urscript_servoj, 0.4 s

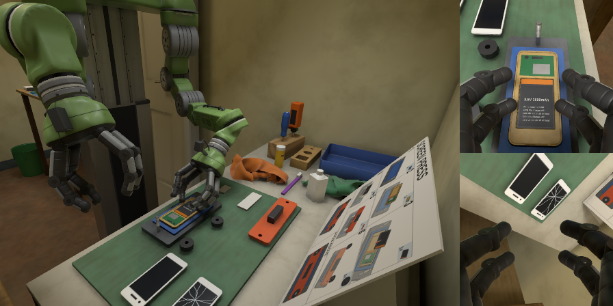R joints 23 -20 87 67 141 139 64, 526 -325 212, 47 5 -88, 59 73 35, 49, tips 18 -33 146, 18 32 147, -18 32 147, -18 -33 147. L joints -18 -28 80 45 74 -93 49, 463 -113 61, 6 -76 -65, -100 -8 0, 50, tips 18 33 146, 18 -33 147, -18 -29 145, -18 29 145. Torso joints 657. Base. Camera 875 -461 430, -57 71 -40, 77 64 4
servoj([0.4031, -0.3536, 1.5105, 1.1750, 2.4640, 2.4187, 1.1137]) # right
rq_move(156) # right
set_thumb([0.018, -0.033, 0.146]) # right
set_index([0.018, 0.032, 0.147]) # right
set_middle([-0.018, 0.032, 0.147]) # right
set_ring([-0.018, -0.033, 0.147]) # right
servoj([-0.3157, -0.4822, 1.3991, 0.7852, 1.2853, -1.6273, 0.8534]) # left
rq_move(154) # left
set_thumb([0.018, 0.033, 0.146]) # left
set_index([0.018, -0.033, 0.147]) # left
set_middle([-0.018, -0.029, 0.145]) # left
set_ring([-0.018, 0.029, 0.145]) # left
set_torso([0.657])
set_base([0.000, 0.000, 0.0000])

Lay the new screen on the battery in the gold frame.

rq_move(155) # right
set_index([0.018, 0.033, 0.147]) # right
set_middle([-0.018, 0.033, 0.147]) # right
servoj([-0.3168, -0.4847, 1.4058, 0.7867, 1.2859, -1.6324, 0.8607]) # left
set_middle([-0.018, -0.033, 0.146]) # left
set_ring([-0.018, 0.034, 0.147]) # left
set_base([0.000, 0.000, -0.0001])
